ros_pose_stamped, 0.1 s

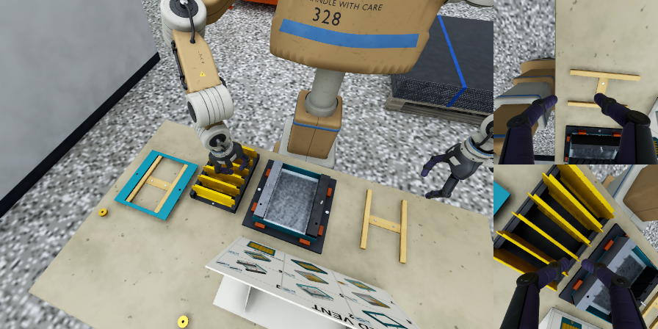R 405 -236 110, -23 13 -96, -48 84 23, 17, tips 0 -17 146, 0 16 147. L 342 309 143, 0 -9 -100, 100 1 0, 55, tips 0 36 146, 0 -36 147. Base. Camera 798 -99 740, -55 -14 -82, -24 97 -1
right_pose: {position: {x: 0.4048, y: -0.2359, z: 0.1104}, orientation: {x: 0.262, y: -0.956, z: -0.096, w: 0.093}}
right_gripper: {position: 0.0167}
right_thumb: {thumb_x: 0.0000, thumb_y: -0.0172, thumb_z: 0.1460}
right_index: {index_x: 0.0000, index_y: 0.0161, index_z: 0.1466}
left_pose: {position: {x: 0.3421, y: 0.3088, z: 0.1429}, orientation: {x: 0.702, y: 0.710, z: -0.029, w: 0.032}}
left_gripper: {position: 0.0555}
left_thumb: {thumb_x: 0.0000, thumb_y: 0.0361, thumb_z: 0.1458}
left_index: {index_x: 0.0000, index_y: -0.0359, index_z: 0.1469}
base: {forward: 0.0000, left: 0.0000, turn_left: 0.000}

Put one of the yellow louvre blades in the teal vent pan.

right_pose: {position: {x: 0.4217, y: -0.2449, z: 0.1080}, orientation: {x: 0.107, y: -0.983, z: -0.109, w: 0.100}}
right_thumb: {thumb_x: 0.0000, thumb_y: -0.0173, thumb_z: 0.1461}
right_index: {index_x: 0.0000, index_y: 0.0165, index_z: 0.1467}
left_thumb: {thumb_x: 0.0000, thumb_y: 0.0366, thumb_z: 0.1462}
left_index: {index_x: 0.0000, index_y: -0.0357, index_z: 0.1469}
base: {forward: 0.0001, left: 0.0002, turn_left: 0.000}
